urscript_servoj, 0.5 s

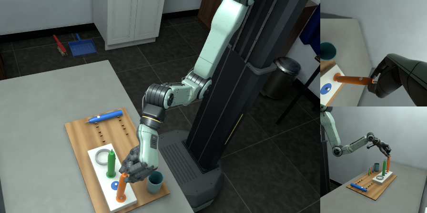R joints -25 11 113 17 -70 -75, 611 298 1054, 70 -2 -72, 5 100 2, 4, tips 20 39 148, 22 71 150, 8 54 76, -14 51 68. Torso joints 749. Camera 814 651 1836, -41 -53 -74, -87 47 15
servoj([-0.4400, 0.1897, 1.9711, 0.3019, -1.2267, -1.3019])
rq_move(246)
set_thumb([0.020, 0.039, 0.148])
set_index([0.022, 0.071, 0.150])
set_middle([0.008, 0.054, 0.076])
set_ring([-0.014, 0.051, 0.068])
set_torso([0.749])

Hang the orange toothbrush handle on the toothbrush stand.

servoj([-0.4394, 0.1905, 1.9664, 0.3014, -1.2185, -1.3091])
rq_move(255)
set_thumb([0.023, 0.055, 0.143])
set_index([0.024, 0.056, 0.144])
